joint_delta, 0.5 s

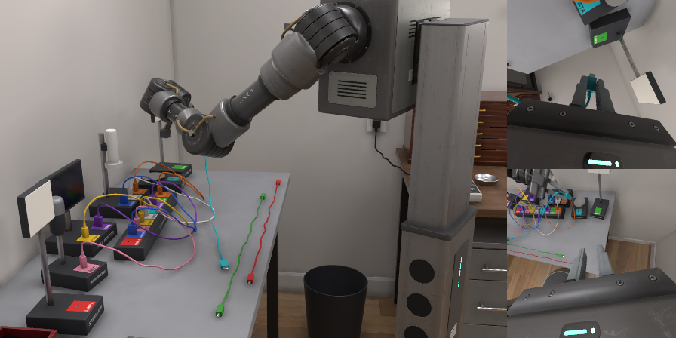R joints 62 60 -44 120 -70 -4 -88, 539 -271 344, 46 54 -71, 77 -64 0, 20. L joints 46 8 -19 71 -69 -36 1, 681 39 200, 42 -64 -64, 88 12 46, 17. Torso joints 860. Base. Camera -517 1302 625, 57 -76 -31, -81 -59 -2

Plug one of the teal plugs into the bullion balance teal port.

R500500500501500500501500 L565453504207603435644483 B500500500
